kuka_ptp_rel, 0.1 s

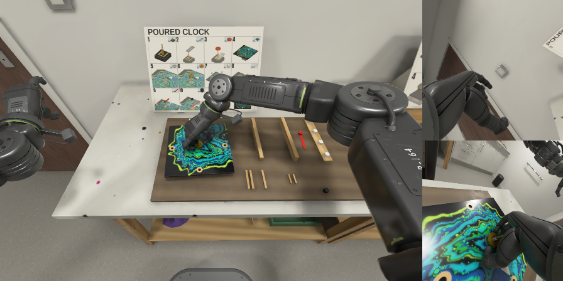R joints 88 17 -101 77 125 -62 -70, 488 40 42, 1 -2 -100, -47 88 -2, 19, tips 14 17 91, 14 61 91, 5 36 64, -8 34 55, -18 33 50. L joints 112 95 -123 135 -16 -62 99, 506 406 216, 77 28 -57, -54 -20 -82, 45, tips 13 0 102, 13 -79 103, 5 -37 62, -8 -34 55, -18 -33 51. Torso joints 684. Base. Head 0 50. Camera 130 1 500, 64 0 -77, 0 -100 0

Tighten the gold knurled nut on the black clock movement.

R: PTP_REL {A1 -0.11, A2 0.18, A3 0.25, A4 0.26, A5 -0.28, A6 0.07, A7 -0.12}
R: GRIP(19.3)
L: PTP_REL {A1 0.02, A2 -0.03, A3 0.02, A4 0.10, A5 0.04, A6 -0.11, A7 -0.07}
L: GRIP(44.8)
